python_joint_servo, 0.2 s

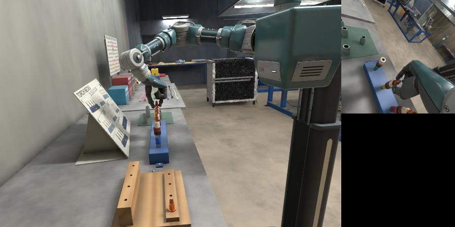R joints 103 37 -117 91 -68 107 16, 473 -209 962, -1 1 -100, -84 -54 0, 8, tips 15 31 124, 15 64 125, 7 43 71, -10 40 65, -21 39 58. Torso joints 702. Base. Camera 471 667 1180, -6 -96 -29, -100 8 -5
arm.servo_j([1.805, 0.653, -2.043, 1.582, -1.192, 1.861, 0.278])
arm.gripper.move(0.008)
arm.move_thumb(0.015, 0.031, 0.124)
arm.move_index(0.015, 0.064, 0.125)
arm.move_middle(0.007, 0.043, 0.071)
arm.move_ring(-0.010, 0.040, 0.065)
arm.move_little(-0.021, 0.039, 0.058)
torso.move(0.702)
base.move(0.000, 0.000, 0.000)

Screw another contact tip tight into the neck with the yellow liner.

arm.servo_j([1.839, 0.654, -2.063, 1.758, -1.437, 1.857, -0.042])
arm.gripper.move(0.007)
arm.move_index(0.015, 0.063, 0.125)
arm.move_middle(0.006, 0.043, 0.074)
arm.move_ring(-0.010, 0.041, 0.066)
arm.move_little(-0.021, 0.039, 0.059)
